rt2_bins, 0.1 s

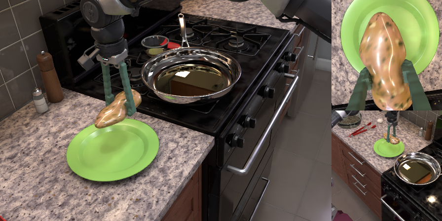R 716 -24 131, 0 0 -100, 100 3 0, 48. Camera 215 520 641, 45 -67 -59, -85 -52 -6

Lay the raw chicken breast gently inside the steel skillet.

0 125 115 128 128 128 128 134
